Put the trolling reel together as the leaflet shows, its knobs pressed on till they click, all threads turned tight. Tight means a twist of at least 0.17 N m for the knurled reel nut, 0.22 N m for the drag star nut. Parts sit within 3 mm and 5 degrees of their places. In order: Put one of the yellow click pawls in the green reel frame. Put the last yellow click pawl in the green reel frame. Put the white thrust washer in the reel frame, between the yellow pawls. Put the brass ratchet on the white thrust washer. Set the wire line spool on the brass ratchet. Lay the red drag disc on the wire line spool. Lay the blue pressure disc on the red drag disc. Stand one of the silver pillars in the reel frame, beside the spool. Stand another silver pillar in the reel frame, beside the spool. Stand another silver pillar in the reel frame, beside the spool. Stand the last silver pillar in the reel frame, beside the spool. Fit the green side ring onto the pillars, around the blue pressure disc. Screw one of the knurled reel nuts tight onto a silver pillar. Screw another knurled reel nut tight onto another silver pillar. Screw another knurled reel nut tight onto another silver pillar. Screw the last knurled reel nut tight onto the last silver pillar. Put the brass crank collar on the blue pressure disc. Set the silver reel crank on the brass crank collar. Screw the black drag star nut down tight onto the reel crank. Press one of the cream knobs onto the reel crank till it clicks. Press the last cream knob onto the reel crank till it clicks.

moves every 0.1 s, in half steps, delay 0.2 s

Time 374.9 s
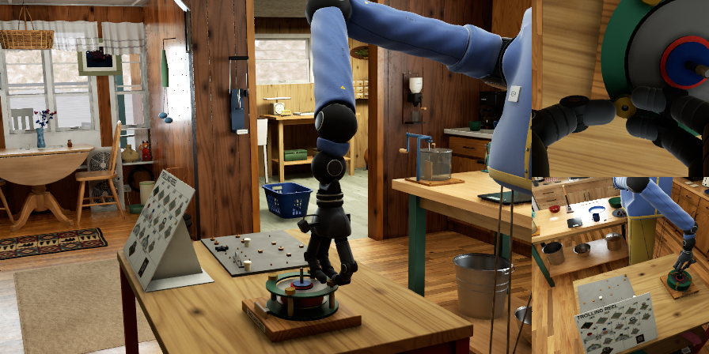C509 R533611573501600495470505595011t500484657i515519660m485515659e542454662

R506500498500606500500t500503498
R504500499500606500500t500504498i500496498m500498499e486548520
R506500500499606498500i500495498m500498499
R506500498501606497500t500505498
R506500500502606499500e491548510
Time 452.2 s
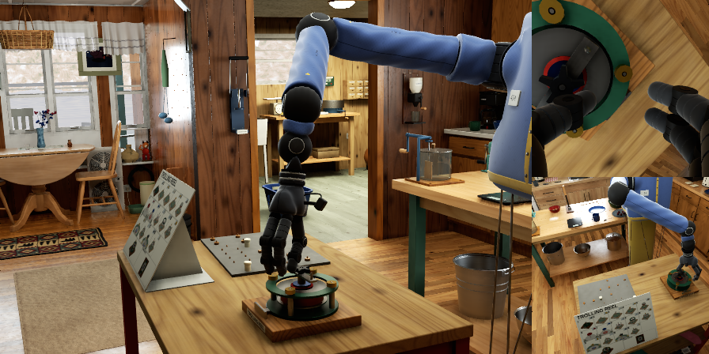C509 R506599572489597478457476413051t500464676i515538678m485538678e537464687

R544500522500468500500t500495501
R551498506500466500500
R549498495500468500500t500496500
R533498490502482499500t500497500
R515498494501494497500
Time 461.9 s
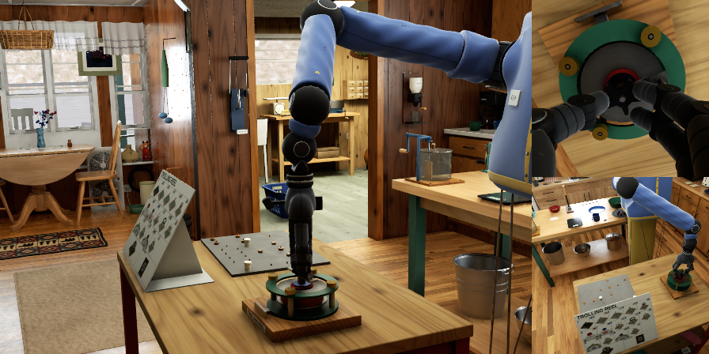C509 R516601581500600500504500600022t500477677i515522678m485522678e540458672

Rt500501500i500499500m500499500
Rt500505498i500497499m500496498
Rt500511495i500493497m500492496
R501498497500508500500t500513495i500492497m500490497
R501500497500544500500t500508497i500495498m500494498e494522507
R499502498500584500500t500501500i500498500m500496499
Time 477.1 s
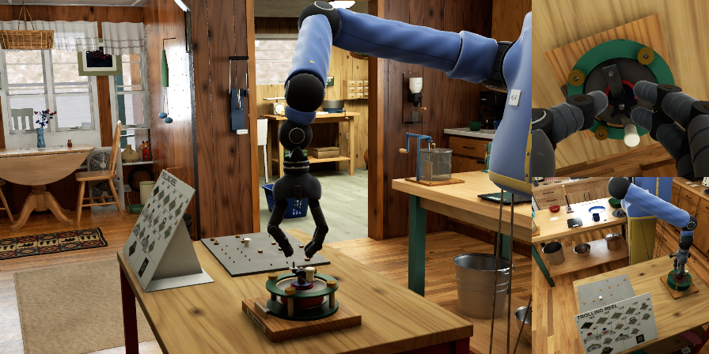C509 R513595594501600499600499499025t500475677i515523678m485523678e539458691

R471518622501500502500e508508595
R469518624e511508594
R469518624e514508589
R468516625
R469516623e517534598
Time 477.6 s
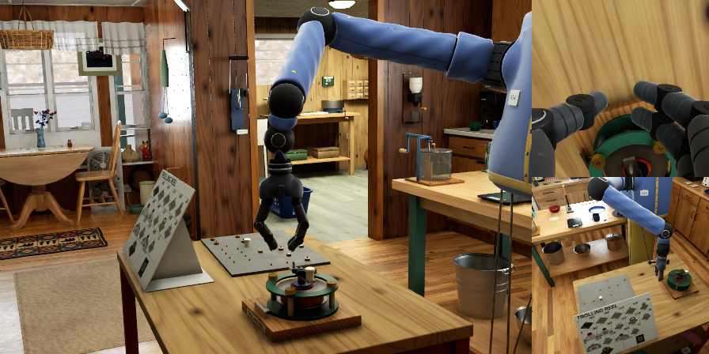C509 R505601628501600499600499500025t500475677i515523678m485523678e542458718

R469516623503500501500e521544601
R469516624e523534590
R469516623e526536588
R469516623e528546588
R469518624e533534582
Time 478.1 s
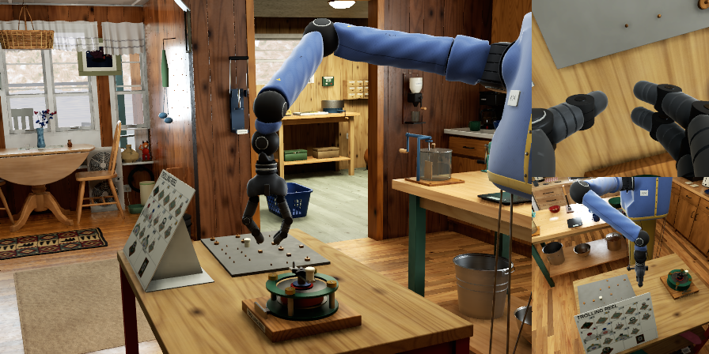C509 R496606661501600499600499500025t500475677i515523678m485523678e548466744

R469518624
R469516623e532540569
R468516625e534542568
R470518626e532530558
R470516620501500504500e527518545
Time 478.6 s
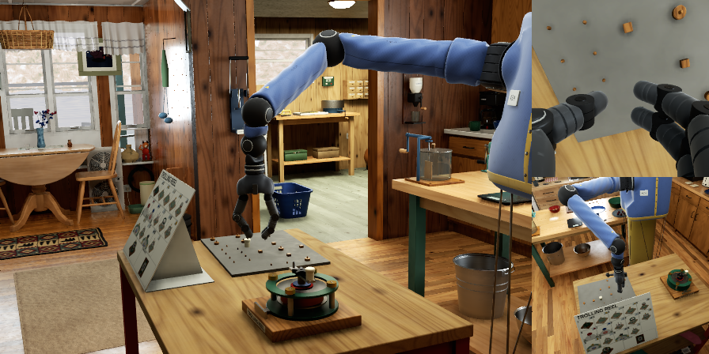C509 R487611695501600499600499500025t500475677i515523678m485523678e558475764

R471514611e523528538
R478518585e518540532
R489522555e508538516
R496516525e502522506
Re497510497
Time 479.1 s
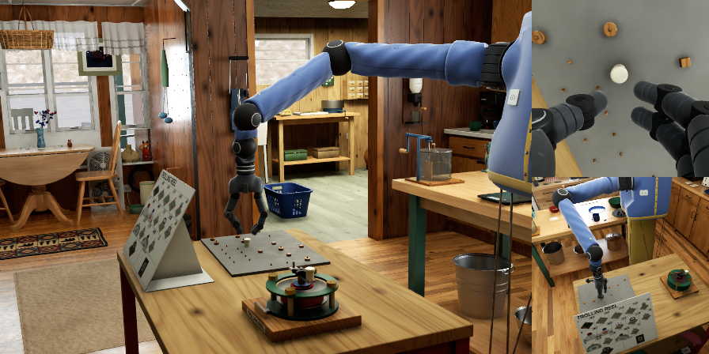C509 R480617723500600499600500500025t500475677i515523678m485523678e564481775

R503496497
hold
hold
hold
R501522497
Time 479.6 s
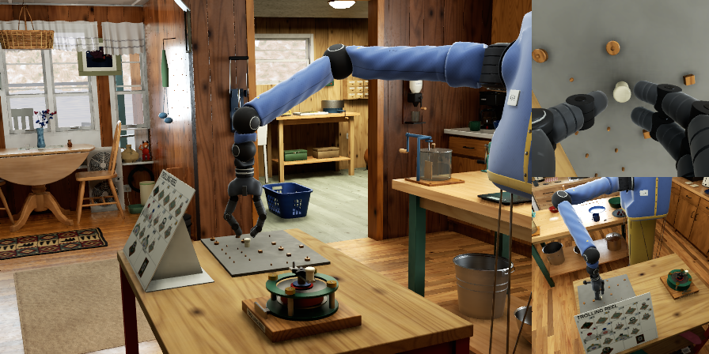C509 R480618725500600500600500500025t500475677i515523678m485523678e564482775

R501542497t500505499i500496500m500495499
R503534497t500506499i500495500m500494499
Rt500506500m500494500
Rt500504500i500495500m500495500
Rt500504500i500495500m500496500
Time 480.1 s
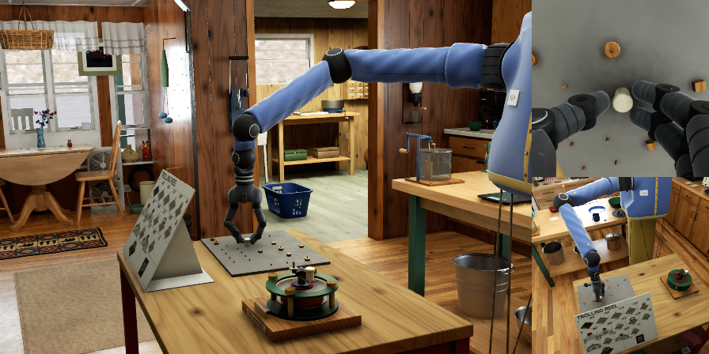C509 R480625725500600500600500500017t500480676i515519678m485519678e563485774

Rt500501500i500495500m500495500
Rt500503499i500499499m500498499
Rt500507497i500496498m500495498
Rt500512495i500493497m500493497
Rt500512495i500492497m500492497
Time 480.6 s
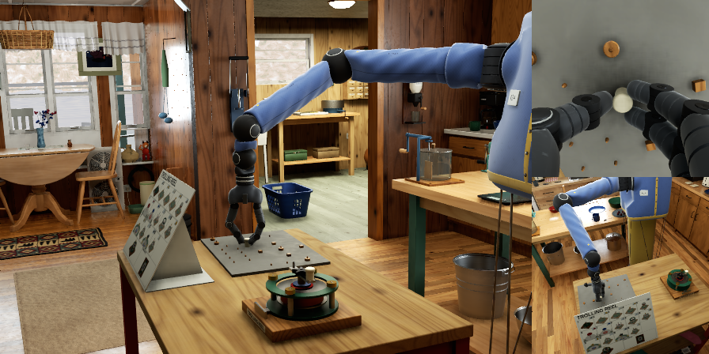C509 R480625725500600500600500500012t500481677i515516678m485515678e563485774

Rm500491497
Ri500491497
hold
hold
R502482499
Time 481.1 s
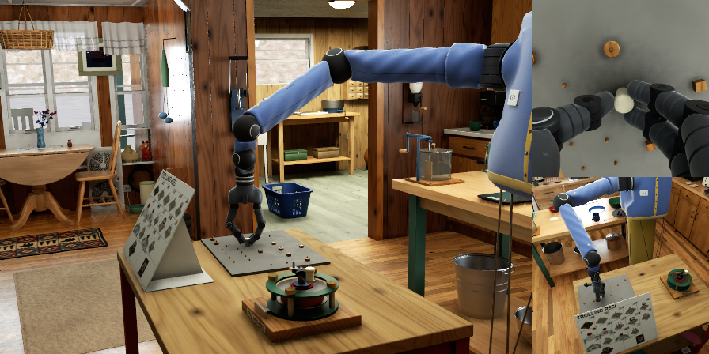C509 R480625725500600500600500500009t500483676i515516678m485515678e563485774

R501468497
R502448495
R507436489
R511430462
R521436430e488470479
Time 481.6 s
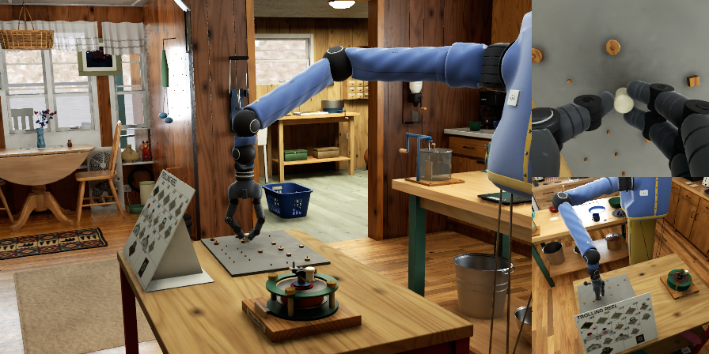C509 R480617724499600500600501500009t500483676i515516678m485515678e565481776

R525440406e479468465
R527444394
R527448390
R528452391
R530456391
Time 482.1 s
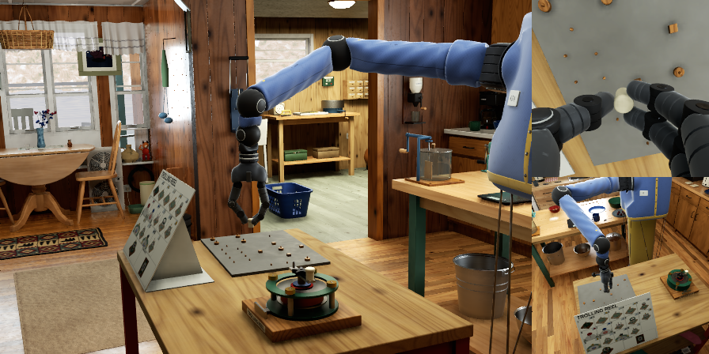C509 R485602703499600500600501500009t500483676i515516678m485515678e561473769

R531460388e468480443
R530466384
R531472382
R532484384
R532490384499500498500e463502424
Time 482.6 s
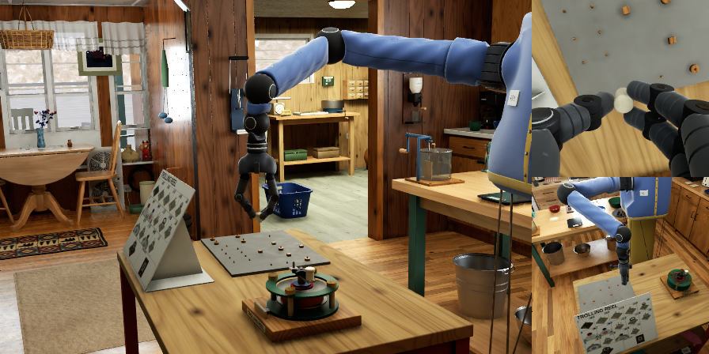C509 R492592674499600500600501500009t500483676i515516678m485515678e553468754

R531494382e464502420
R530496380e465502413
R531498382
R532498384e472506412
R533498381e476478396
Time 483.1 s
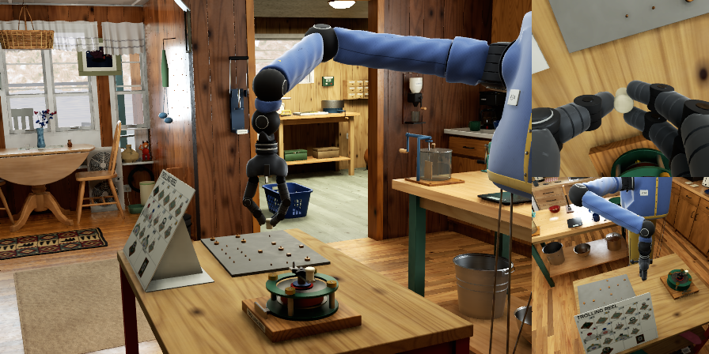C509 R499591643500600500600500499009t500483676i515516678m485515678e543468732

R533498381e480478394
R533496381e482496400
R532498384e484512406
R529498389e488510404
R527502400500500500500e491516412
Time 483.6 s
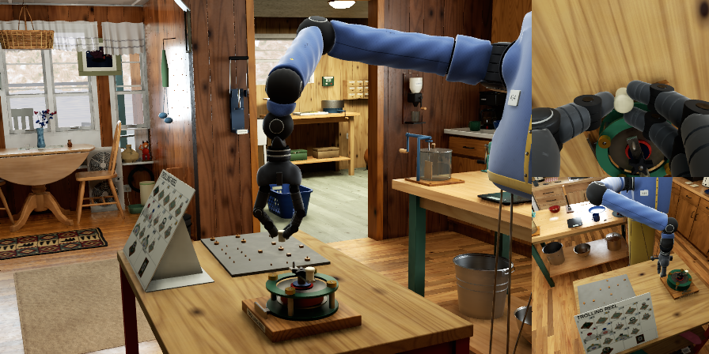C509 R507591611500600500600500499009t500483676i515516678m485515678e538465705

R520510427e493522436
R514522457e495524463
R506516483
hold
hold
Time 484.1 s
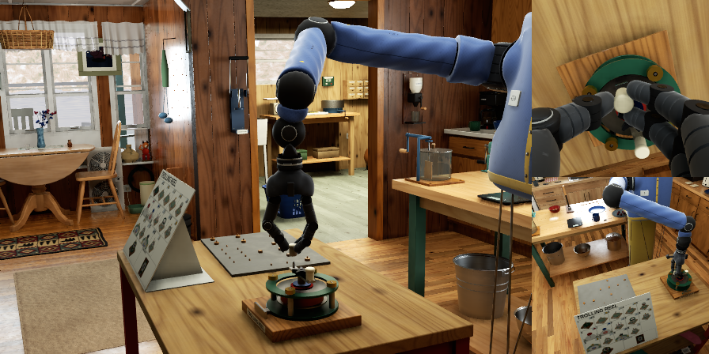C509 R511594592500600501600500499009t500483676i515516678m485515678e537468690

hold
R502500495
R502504495
R503506497
R502504499
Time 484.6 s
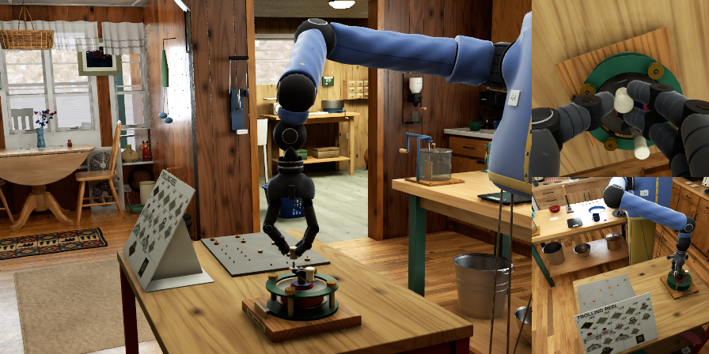C509 R511595592500600500600500499009t500483676i515516678m485515678e536469690

R502502499
hold
R503502497
R503502497
R502504499
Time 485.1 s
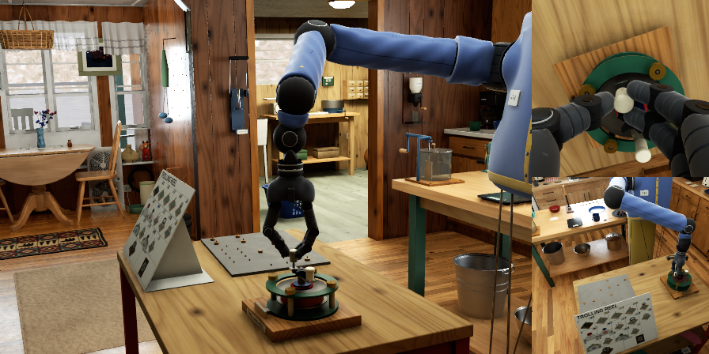C509 R511596592500600500600500499009t500483676i515516678m485515678e536469689

R502506499
hold
hold
hold
R503504497t500513495i500490496m500489495
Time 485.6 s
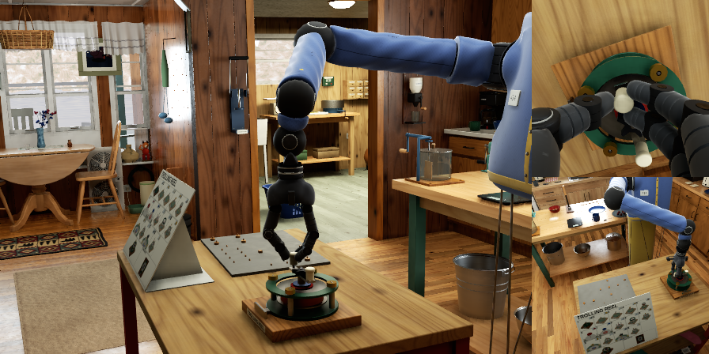C509 R511598592500600500600500499009t500483676i515516678m485515678e536470689

R503512497t500519492i500485494m500484493
R502514499t500520491i500484494
R501512497i500484494m500484493
R503510497t500520491
R504512499
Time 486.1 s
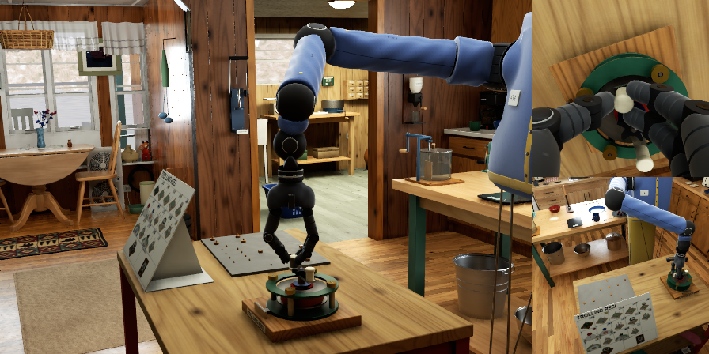C509 R511600592500600500600500500008t500484676i515515677m485514677e536472689

R503516497
R503518497
hold
R506514498
R506514498
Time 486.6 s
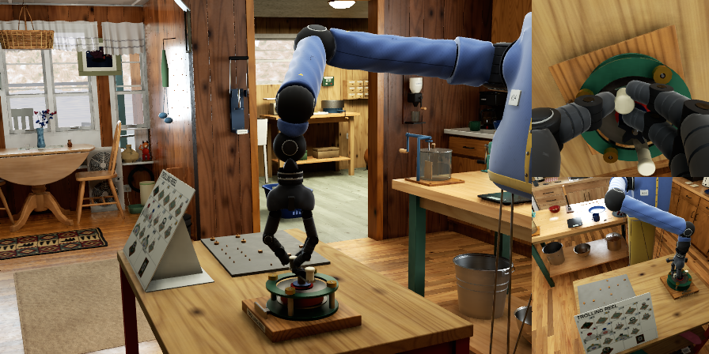C509 R511601592500600500600500499007t500485675i515515677m485513677e536473689

hold
R506510498t500517492i500487494m500488495
R506498498t500513494i500490496m500494498
R506494498t500511496i500492498m500496499
R506488498t500510496i500493498m500497499
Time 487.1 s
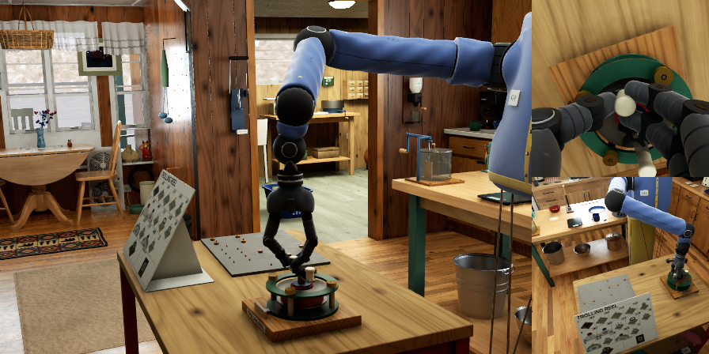C509 R511602592500600500600500500003t500486675i515513676m485509676e536473689

R505482496t500510496i500493498m500497499
Rt500509496i500494498m500497499
hold
Rm500497498
hold
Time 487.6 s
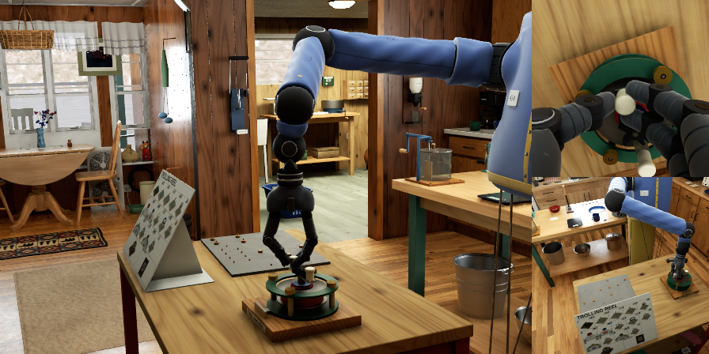C509 R511602592500600500600500500005t500485676i515515678m485511677e536473689

Rt500507497i500495498m500498499
Rt500502499i500498499m500499499
Rt500499500i500501500m500501500
Rt500498500i500502500m500502500
Rt500497500i500504500m500504500
Rt500497500i500503500m500504500
R502496499t500492500i500507499m500512500
Ri500508499
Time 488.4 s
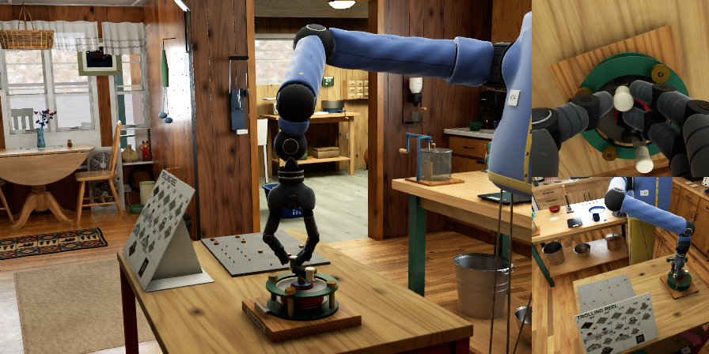C509 R512600591500600500600500500014t500480676i515519678m485515677e536472689

Rt500495500i500505500m500508501
hold
R502494499
R504472499i500499500
R504450499
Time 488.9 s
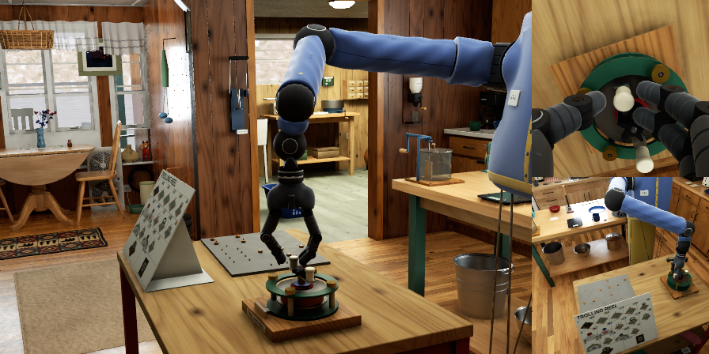C509 R511600592500600500600500499029t500474676i515526678m485525678e536472689

R503438503e506464511
R506438511t500495500i500504500m500504500e507462514
R514432531t500487500i500513500m500512500e509458537
R523426551t500480500i500521500m500520500e512456555
R526418569t500479500i500521500m500521500e517452579
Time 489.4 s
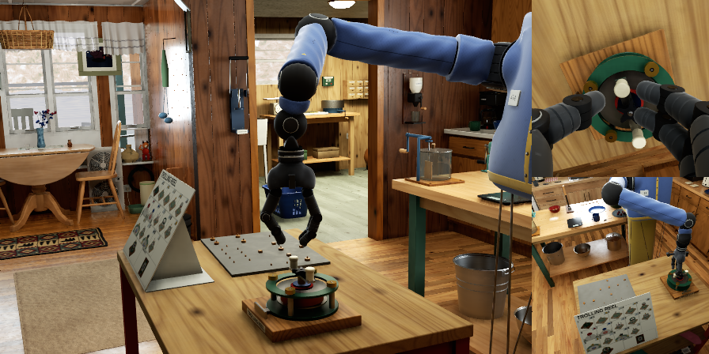C509 R513585595500600500600500499038t500469676i515529678m485529678e538462695

R531416578t500486500e523446585
R530418576e533422571
R529428566i500503500e535424560
R522444547e526452546
R514464531e514480533
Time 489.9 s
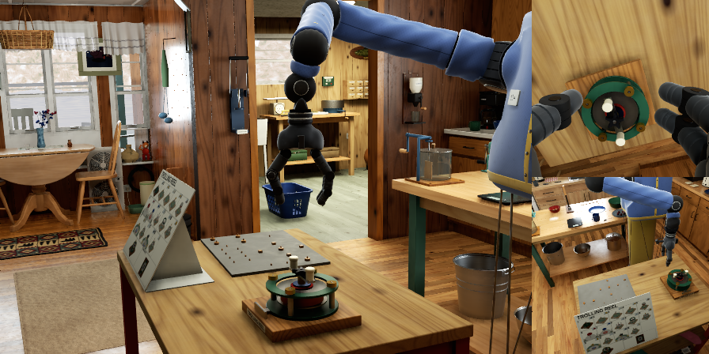C509 R520564614499600499600501499079t500448677i515550678m485550678e545444715

R507482514e506494515
hold
hold
hold
hold
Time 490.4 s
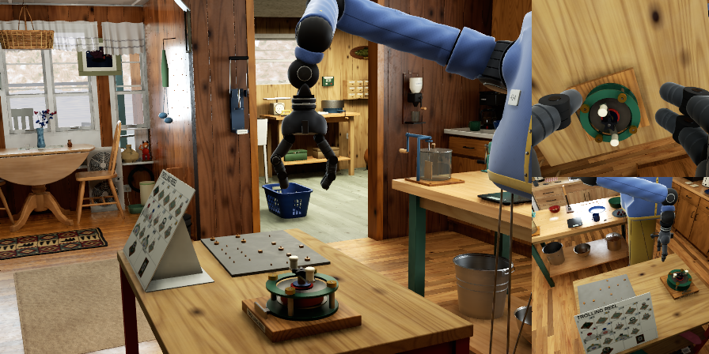C509 R521560618500600500600500499079t500448677i515550678m485550678e547441719

hold
hold
hold
hold
hold
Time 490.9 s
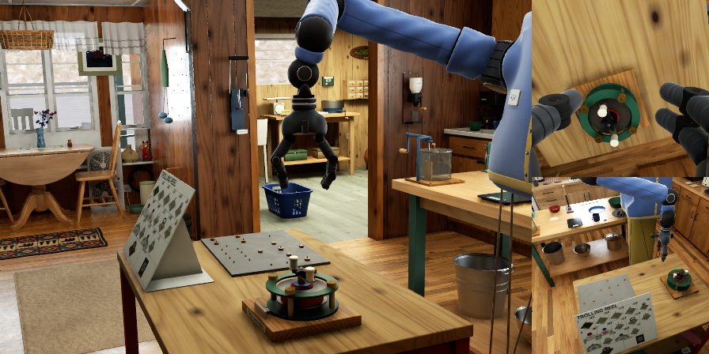C509 R521560618500600500600500499079t500448677i515550678m485550678e548441719

hold
hold
hold
hold
hold
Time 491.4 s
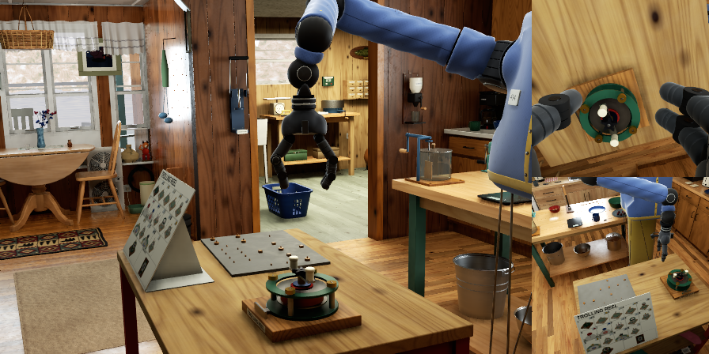C509 R521560618500600500600500499079t500448677i515550678m485550678e547441719

done
